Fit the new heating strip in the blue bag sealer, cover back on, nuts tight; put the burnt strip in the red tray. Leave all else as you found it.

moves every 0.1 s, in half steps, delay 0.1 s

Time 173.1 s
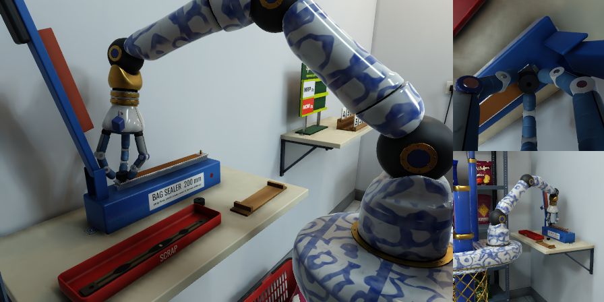C517 R437556410489599488402491515033t500475646i522512646m480513645e518474394

R500500500509402513500i502501500m497501501
R502498501509402513500m498500501
R502498501510404511500
R500500500510404511500
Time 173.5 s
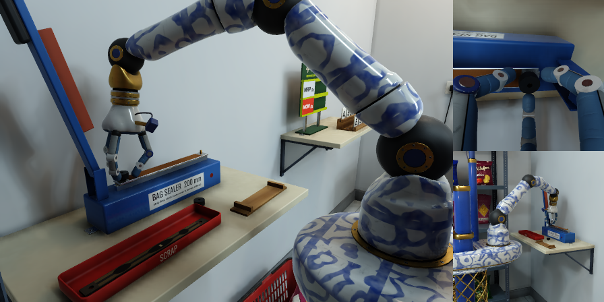C517 R437556410490599488418485444037t500474646i523513646m477513646e519475398

R500500500510402511500
R500498500510402511500
R500500500509402513500
R500500500509404513500
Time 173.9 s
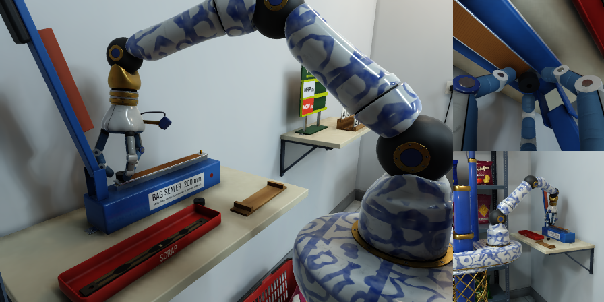C517 R437556410490599488478486403037t500474646i523513646m477513646e520476403

R500500500510402511500
R500500500510402511500
R500498500509402513500
R502498501509404513500
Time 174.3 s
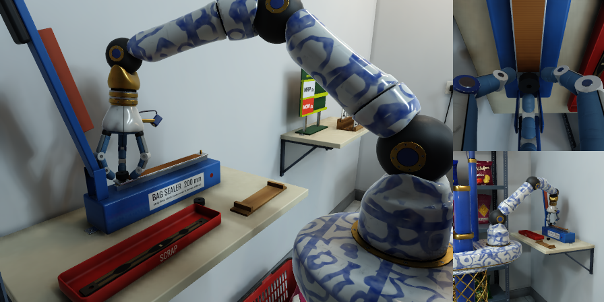C517 R437556410490599488550494414037t500474646i523513646m477513646e521478407

R500500500510404511500
R500500500510410511500
R500500500505442507500
R502500501501480503500
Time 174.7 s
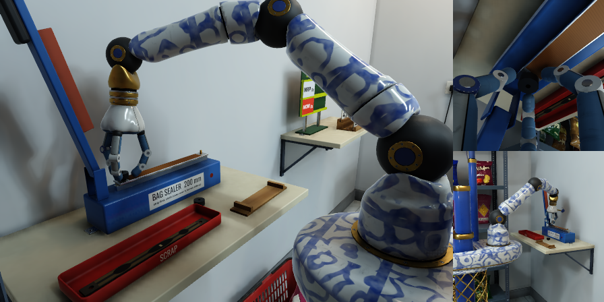C517 R437556410491599489590504458037t500474646i523513646m477513646e522480410

hold
hold
R500500500500502500500t500502500i498499500m502499500
Rt500507500i493496500m507496500
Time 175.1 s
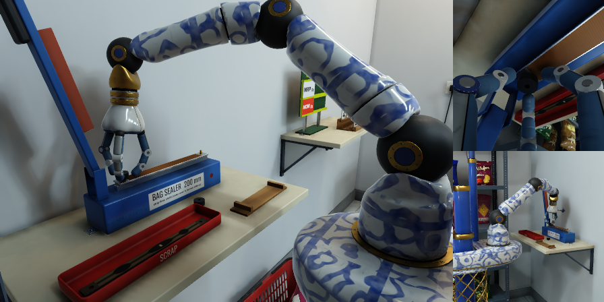C517 R437556410490599488591504459037t500474646i523513646m477513646e522480411

R501500498500502500500t500501500i498499500m502499500
R501500498500504500500t500506498i492495497m508495497
Rt500503500i497499500m503498500
R500498500500502500500i497498501m501500501
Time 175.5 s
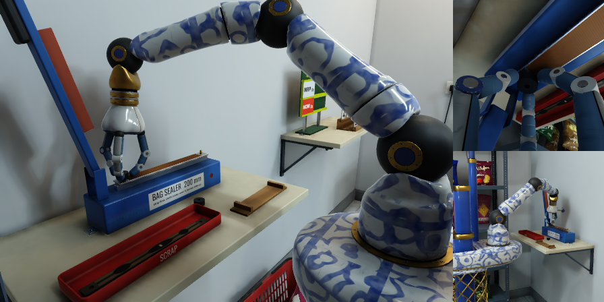C517 R437556410490599489590504457025t500479645i517510645m482510646e522480410

R499498502500504500500t500499500i499500500m502499499
R500500500499512497500t500505497i491495495m510494494
R500500500495548493500t500509495i488493492m514492492
R500500500492586489500t500507497i490495495m511493494
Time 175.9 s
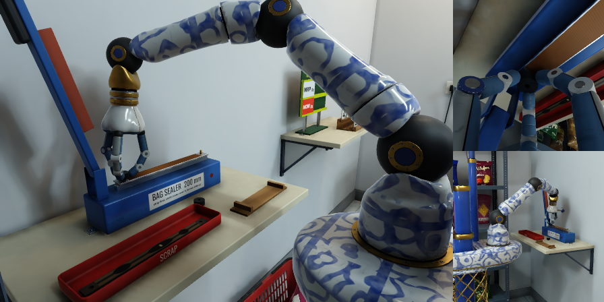C517 R437556410491599488582501442022t500481645i516508645m483511646e522479409

R499498502490606489500t500507497i489495495m512492494
R499498502488610488500t500508497i487494494m514490493
R499498502489610486500t500509496i484493491m515488491
R500498500489610486500t500510495i482491489m517487489
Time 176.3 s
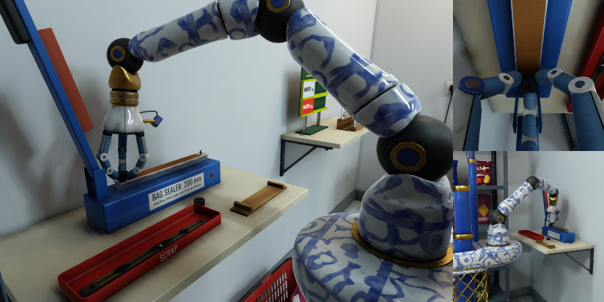C517 R437556410490599488514490402022t500482644i517509645m484511646e521477404

R500498500489608486500
R499498502488610488500t500510496i481492490
R499498502488610488500
R499498502489610486500i480493489m515486490
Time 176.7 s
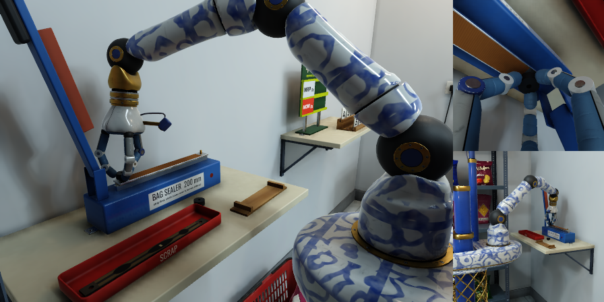C517 R437556410490599488437484424021t500482644i517508646m485512645e520475400

R499498502487610485500
R500498500488608488500
R502498501488608488500
R501498503488610488500i479493488m513486491
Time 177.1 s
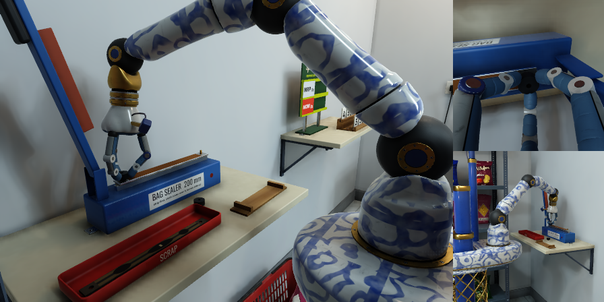C517 R437556410489599488401489496021t500482644i517509646m486511645e518474395

R501498503488610488500
R502498501488604488500
R502498501493564492500
R502498501496524498500m512487493
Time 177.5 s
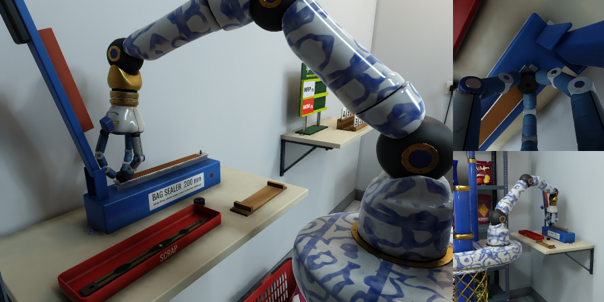C517 R436556410489599489420498560021t500481645i516509646m486510644e517473391

hold
hold
R502500501498496499500t500509496i485494492m509491495
Rt500503499i495498498m503497499
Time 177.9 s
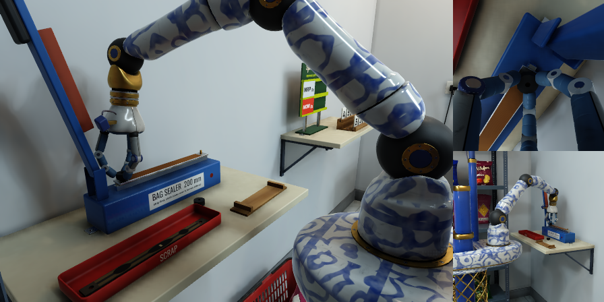C517 R436556410489599488421499562021t500480645i515510646m486510644e517473391

R503500499500496500500t500499500i501500500m500501500
R503500499501488503500t500499500i502500500m499501500
R502500501504456506500t500498500i502500500m498501500
R502500501508422511500t500498500i502500500
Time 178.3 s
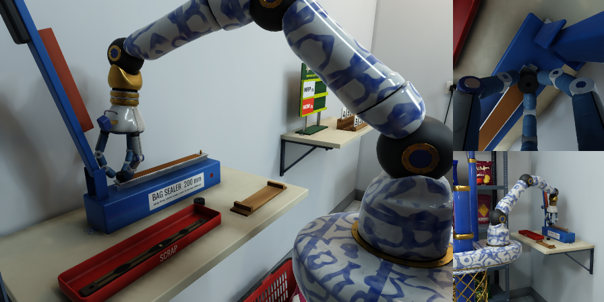C517 R437556410489599488413496549026t500478646i518512646m484511645e518473392

R500500500510404511500t500497500i502500500m497501500
R500500500510400511500i502501499m498501500
R500500500510402511500t500499500
R500498500510404511500t500499500i502501500m498501501
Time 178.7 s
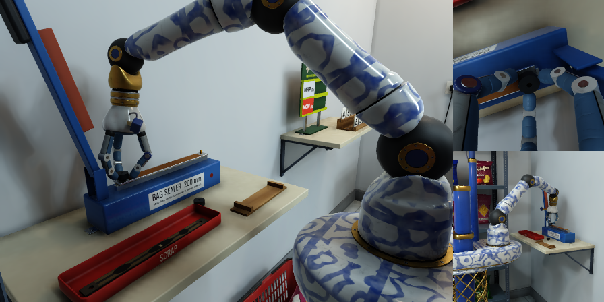C517 R437556410489599488403487478031t500476646i520512646m482512645e519474396

R500498500510404511500m498501501
R500500500510402511500t500498500i502501500m497501501
R502500501510402511500t500498501i502501501m497500501
R502500501509402513500m497500501
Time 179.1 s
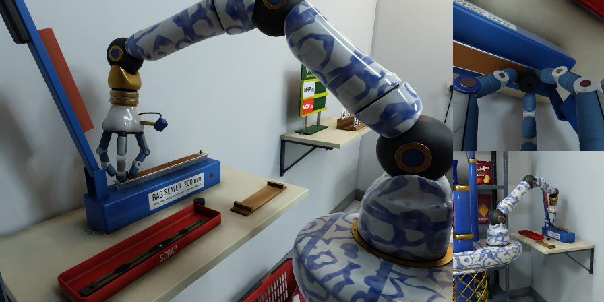C517 R437556410490599488444485418035t500474646i522513646m479513646e520475400

R500500500509402513500
R500500500510402511500
R500498500510404511500
R500498500510404511500
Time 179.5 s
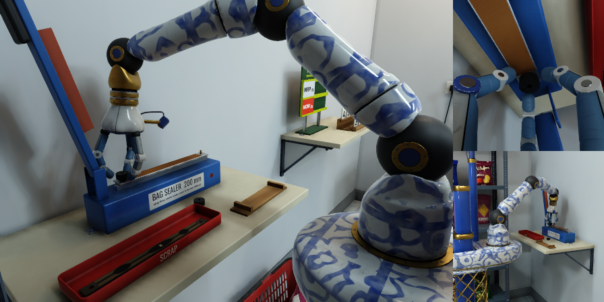C517 R437556410490599488515489402037t500473647i523514647m478513646e521477405

R500500500510402511500
R500500500510402511500
R500500500509402513500
R502500501507410512500
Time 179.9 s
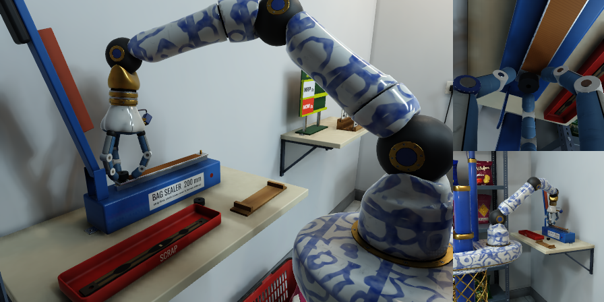C517 R436556410490599488583502444037t500473647i523514647m478513646e522479409

R502500501505444507500
R500500500
hold
hold
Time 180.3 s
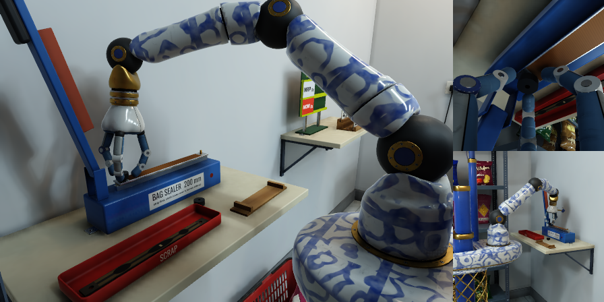C517 R437556410490599489591504459037t500473647i523514647m478513646e522480411

Rt500503500i497498500m502499500
R500500500500502500500t500506500i495497500m504498500
hold
R501500498500502500500t500506500i495497500m504498500
R501498498500504500500t500505500i495497500m504498500
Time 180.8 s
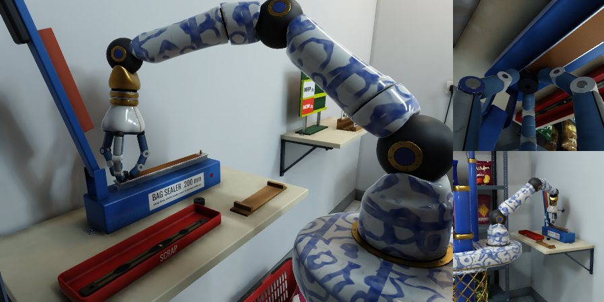C517 R437556410490599489591504458027t500479647i518511647m481511647e522480410

R500498500t500502500m504498500
R500500500498502499500t500504498i496498498m504498498
R500500500498512499500t500510495i489493493m511493494
R500500500496548494500t500516492i482490489m518489489
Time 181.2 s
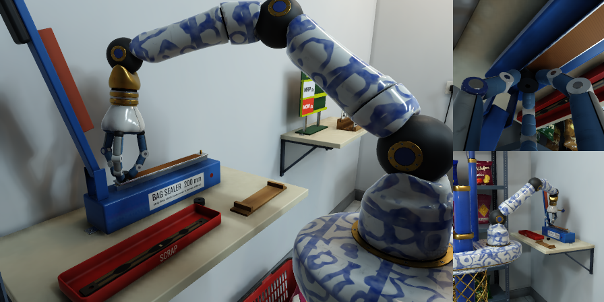C517 R437556410490599488588503453023t500481647i516509647m483511647e522480410

R500500500492588489500t500514493m517489490
R500498500488606488500t500514493
R500498500489608486500t500515493i480490489m518486489
R500498500489608486500
